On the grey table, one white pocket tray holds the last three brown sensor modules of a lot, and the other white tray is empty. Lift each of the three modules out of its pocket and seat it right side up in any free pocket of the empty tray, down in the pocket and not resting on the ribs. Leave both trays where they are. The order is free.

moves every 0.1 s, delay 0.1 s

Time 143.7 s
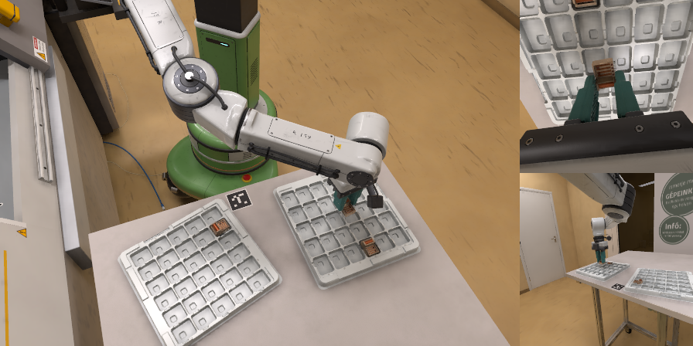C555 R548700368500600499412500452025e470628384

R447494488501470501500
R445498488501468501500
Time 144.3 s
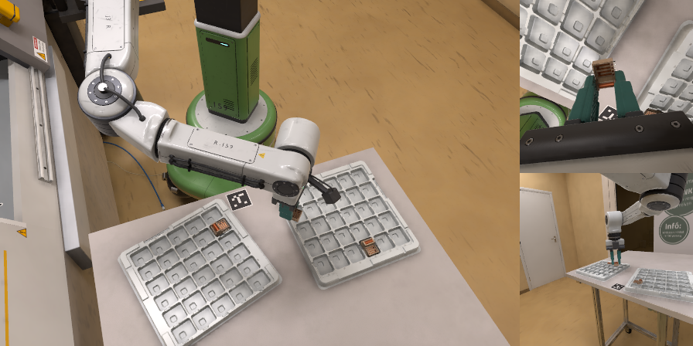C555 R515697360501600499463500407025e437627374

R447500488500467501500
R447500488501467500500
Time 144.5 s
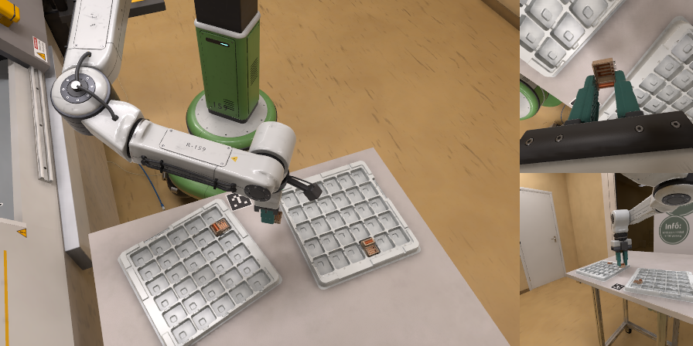C555 R504697358500600499486499401025e426625374

R447500488501467500500
R446502488500468501500
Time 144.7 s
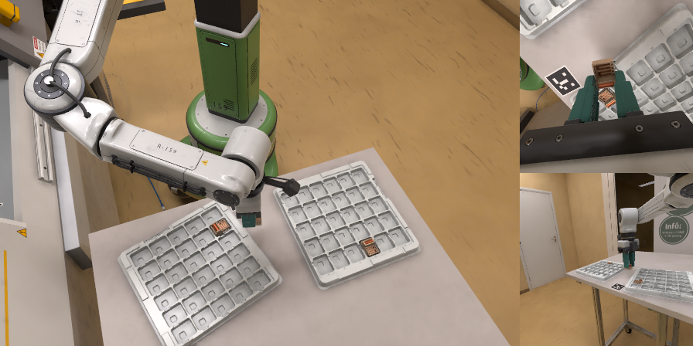C555 R492698355501600500511500401025e416624374

R447504488500470501500e458496511
R454509490500475500500
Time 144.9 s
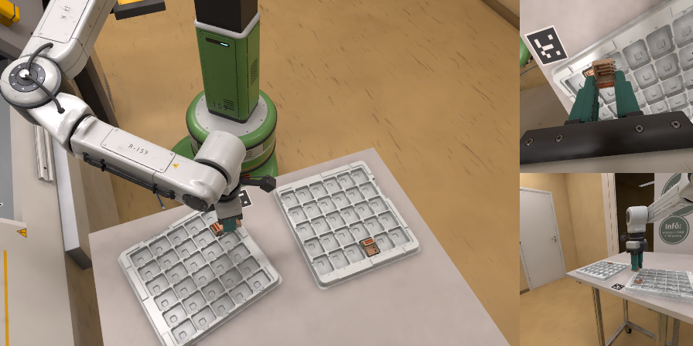C555 R481698353500600500533500406025e406622376

R462513492500480500500
R477514495500487500500
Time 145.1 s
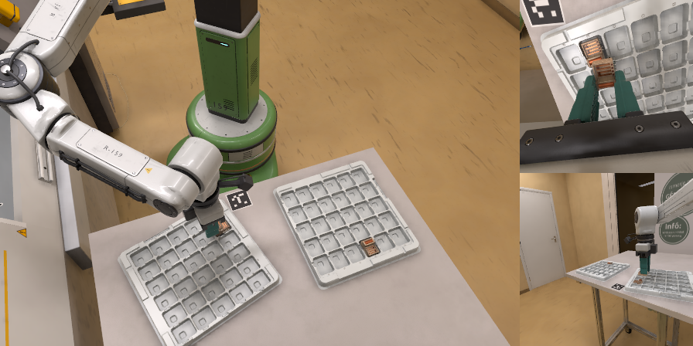C555 R471700351500600500549500413025e398622379

R489512497500493501500
R497507499
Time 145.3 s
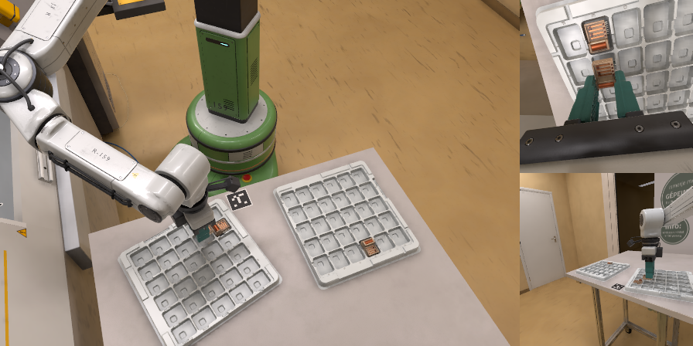C555 R467703350500600500556500417025e394623381

R500502500500499500500
hold
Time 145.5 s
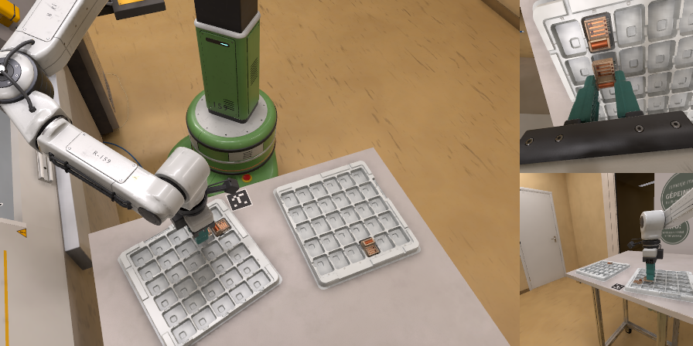C555 R467705350500600500557500418025e394623381

R500499500
hold
R500502500
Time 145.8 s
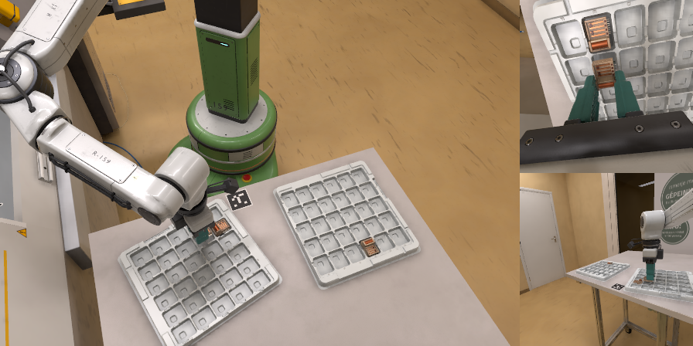C555 R467705350500600500558500418025e394623381

R500504500
R500506501
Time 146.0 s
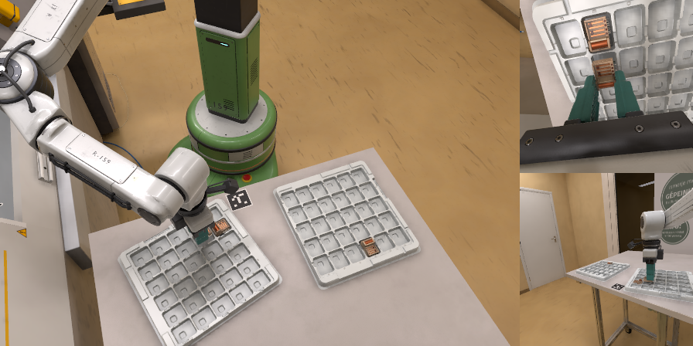C555 R467705350500600500557500418025e394623381

R500505501
R500505500
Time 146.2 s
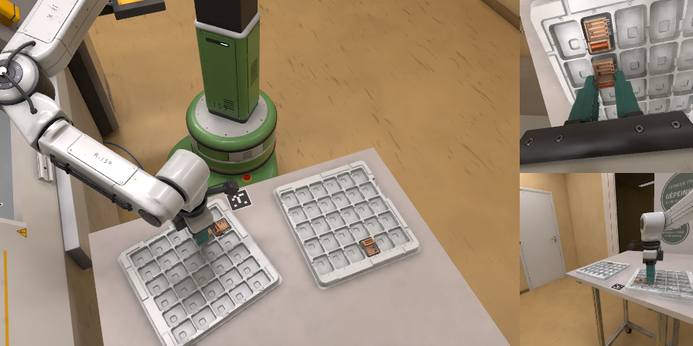C555 R467707350500600500557500418025e394624381

R500505500
R500506500
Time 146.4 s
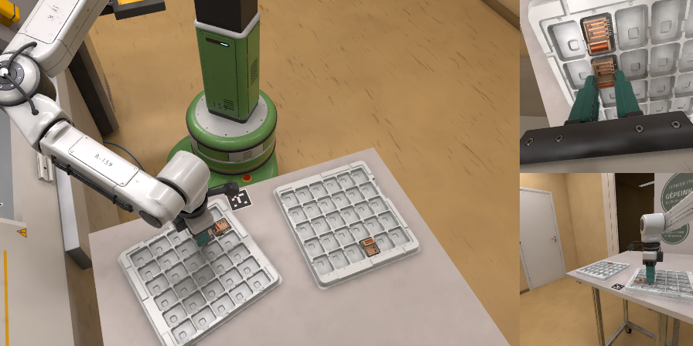C555 R467708350500600500557500418025e394625381

R500506500
R500505500
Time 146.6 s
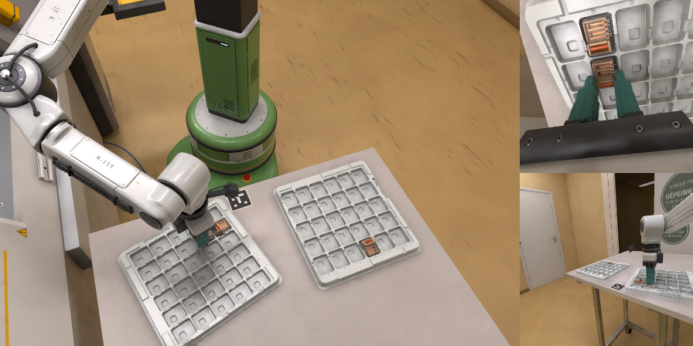C555 R467709350500600500557500418025e394625381

R500505500
hold
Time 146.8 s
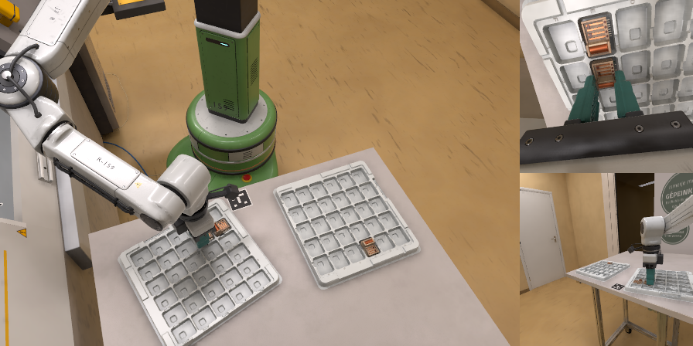C555 R467710350500600500557500418025e395626381

R501501501
R500500500
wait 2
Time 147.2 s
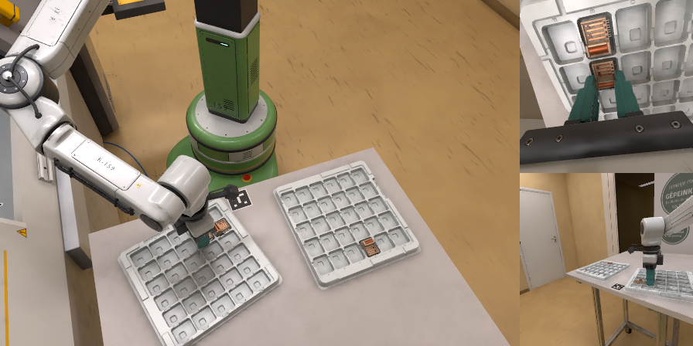C555 R467710350500600500557500418025e395626381

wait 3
R500500501500500500515
hold
hold
